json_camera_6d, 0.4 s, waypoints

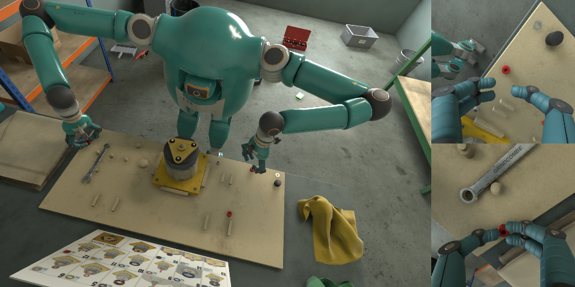R -495 -5 855, -12 57 81, -73 50 -46, 8, tips 0 -14 129, 12 11 131, -12 12 131. L 135 76 831, -12 57 81, 38 78 -49, 22, tips 0 20 129, 12 -19 131, -12 -19 131. Base. Camera 766, 12 -58 -81
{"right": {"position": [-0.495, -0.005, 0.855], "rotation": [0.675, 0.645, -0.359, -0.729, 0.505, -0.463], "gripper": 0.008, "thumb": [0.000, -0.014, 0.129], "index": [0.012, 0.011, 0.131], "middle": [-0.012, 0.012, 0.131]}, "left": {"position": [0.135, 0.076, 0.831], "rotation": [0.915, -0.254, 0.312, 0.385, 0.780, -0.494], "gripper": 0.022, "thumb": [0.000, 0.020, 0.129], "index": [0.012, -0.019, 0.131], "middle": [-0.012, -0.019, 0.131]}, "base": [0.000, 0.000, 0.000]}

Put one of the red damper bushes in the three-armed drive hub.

{"right": {"position": [-0.495, -0.005, 0.854], "rotation": [0.675, 0.644, -0.361, -0.730, 0.507, -0.459], "gripper": 0.000, "thumb": [0.000, -0.010, 0.128], "index": [0.012, 0.007, 0.128], "middle": [-0.012, 0.007, 0.128]}, "left": {"position": [0.149, 0.084, 0.843], "rotation": [0.914, -0.256, 0.314, 0.388, 0.778, -0.494], "gripper": 0.023, "thumb": [0.000, 0.020, 0.129], "index": [0.012, -0.020, 0.131], "middle": [-0.012, -0.019, 0.131]}, "base": [-0.001, 0.000, 0.000]}
